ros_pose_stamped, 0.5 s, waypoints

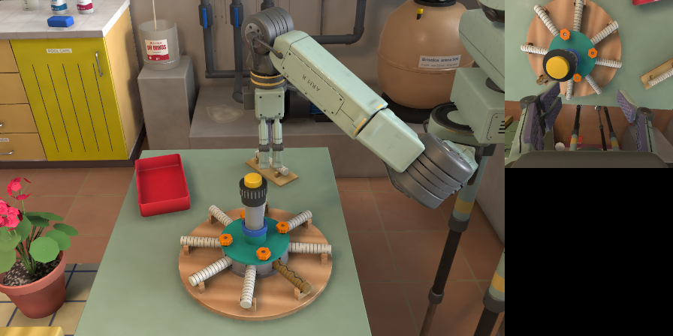R 642 102 259, 0 -1 -100, 10 -99 1, 84. Base. Camera 626 929 775, 5 -83 -56, -100 -4 -2
pose: {position: {x: 0.6417, y: 0.1024, z: 0.2586}, orientation: {x: 0.999, y: 0.052, z: -0.001, w: 0.005}}
gripper: {position: 0.0840}
base: {forward: 0.0000, left: 0.0000, turn_left: 0.000}

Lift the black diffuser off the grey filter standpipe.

pose: {position: {x: 0.6704, y: 0.1562, z: 0.2643}, orientation: {x: 0.997, y: 0.073, z: 0.001, w: -0.002}}
base: {forward: -0.0001, left: 0.0000, turn_left: 0.000}
